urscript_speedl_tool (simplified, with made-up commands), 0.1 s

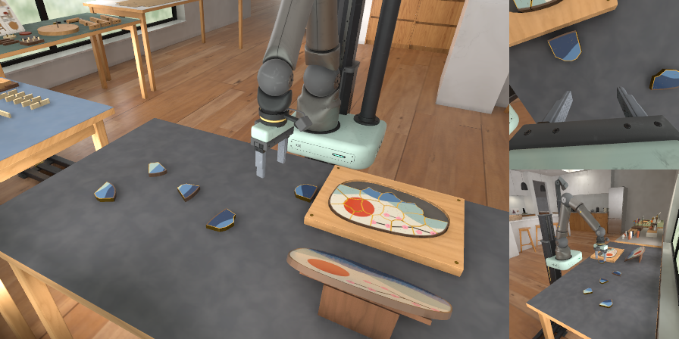R 49 476 730, 0 100 -1, -63 0 -78, 76. Base. Camera 1339, 1 56 83, 100 -1 0

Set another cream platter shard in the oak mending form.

speedl(in_tool([-0.235, 0.142, 0.010, 0.08, 0.00, 1.18]), a=5)
rq_move(70)
set_base([0.000, 0.000, 0.00])
